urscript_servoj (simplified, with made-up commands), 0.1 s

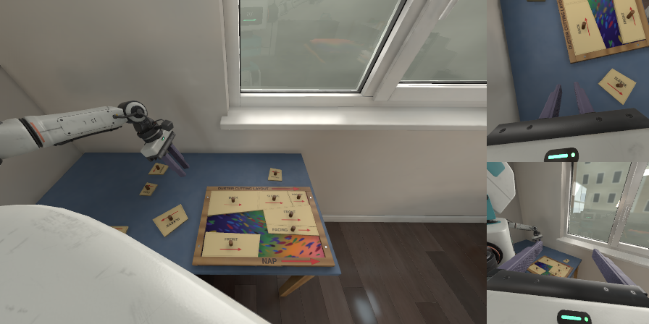R joints 88 133 -67 110 -3 80 -64, 254 -394 523, 58 80 -13, 80 -59 -8, 128. L joints 51 80 -64 89 -77 68 -66, 434 437 90, 12 -33 -94, -93 -37 1, 32. Torso joints 396. Base. Head 26 46. Camera 142 35 586, 62 31 -72, 44 -90 0
right: servoj([1.5413, 2.3298, -1.1740, 1.9185, -0.0591, 1.3887, -1.1089])
right: rq_move(0)
left: servoj([0.8882, 1.3981, -1.1230, 1.5543, -1.3412, 1.1855, -1.1525])
left: rq_move(192)
set_torso([0.396])
set_base([0.000, 0.000, 0.0000])
set_head([0.4552, 0.8015])

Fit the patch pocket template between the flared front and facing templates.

left: servoj([0.8628, 1.4313, -1.1119, 1.4373, -1.2962, 1.1661, -1.1755])
set_base([0.000, 0.000, -0.0001])
set_head([0.4525, 0.7989])
